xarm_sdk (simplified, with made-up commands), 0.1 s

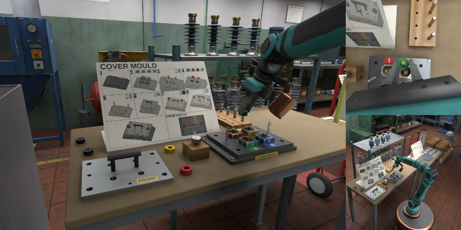R 497 -223 110, 41 0 -91, 0 -100 0, 29. Base. Camera 81 434 315, 75 -60 -30, -62 -78 1
arm.set_servo_cartesian([496.7, -222.5, 110.2, 179.8, -24.1, -0.1])
arm.set_gripper_position(225)
base.move(0.0, 0.0, 0.0)

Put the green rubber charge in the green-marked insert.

arm.set_servo_cartesian([452.9, -176.4, 108.3, 180.0, -23.8, -0.1])
arm.set_gripper_position(205)
